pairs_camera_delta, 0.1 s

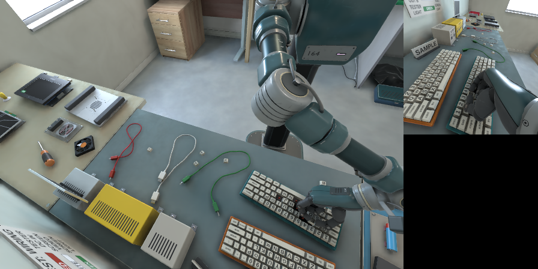R 300 240 518, -17 85 51, -81 -41 42, 3, tips 17 33 107, 18 58 108, 7 43 70, -10 40 63, -21 40 57. Base. Camera 629, -12 -58 -80

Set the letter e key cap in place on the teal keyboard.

position x=+0 y=+2 z=+4 rotation rx=+0.0 ry=+0.2 rz=+0.2 grip=-2 thumb thumb_x=+0 thumb_y=+1 thumb_z=-1 index index_x=+0 index_y=-2 index_z=-1 middle middle_x=+0 middle_y=+0 middle_z=+0 ring ring_x=+0 ring_y=+0 ring_z=+0 little little_x=+0 little_y=+0 little_z=+0 | base forward=+0 left=+0 turn_left=+0.0
